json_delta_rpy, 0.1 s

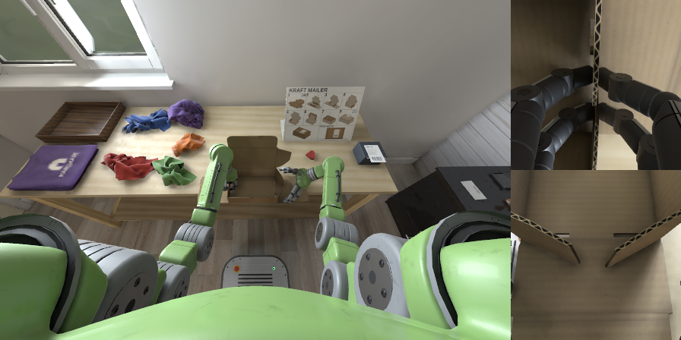R 489 -148 831, 3 69 -72, 100 0 4, 126, tips 18 -89 136, 18 84 139, -18 84 139, -18 -83 139. L 490 127 836, 0 0 -100, 0 100 0, 0, tips 17 5 146, 18 -7 146, -18 -6 146, -18 7 146. Base. Head 0 58. Camera 102 -1 1603, 53 0 -85, -1 -100 0

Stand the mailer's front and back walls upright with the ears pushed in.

{"right": {"position": {"x": -0.2, "y": -1.6, "z": 0.2}, "rotation": {"roll": -0.4, "pitch": 0.5, "yaw": 0.0}, "thumb": {"thumb_x": 0.0, "thumb_y": 3.5, "thumb_z": 2.4}, "index": {"index_x": 0.0, "index_y": -5.0, "index_z": 2.0}, "middle": {"middle_x": 0.0, "middle_y": -3.9, "middle_z": 2.0}, "ring": {"ring_x": 0.0, "ring_y": 4.1, "ring_z": 2.0}}, "left": {"position": {"x": 0.0, "y": -1.7, "z": -0.9}, "thumb": {"thumb_x": -0.1, "thumb_y": -3.0, "thumb_z": -2.0}, "index": {"index_x": 0.0, "index_y": 3.1, "index_z": -4.1}, "middle": {"middle_x": 0.0, "middle_y": 4.0, "middle_z": -4.0}, "ring": {"ring_x": -1.0, "ring_y": -4.0, "ring_z": -5.0}}}
